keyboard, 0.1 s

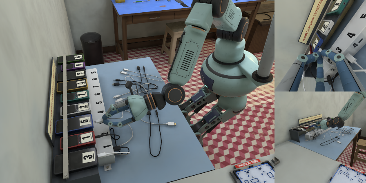R -110 557 488, -94 27 -22, 26 96 6, 1, tips 0 -4 146, 10 5 148, -9 5 148. Base. Camera 672, 0 66 75, 100 0 0

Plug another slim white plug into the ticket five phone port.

> x1
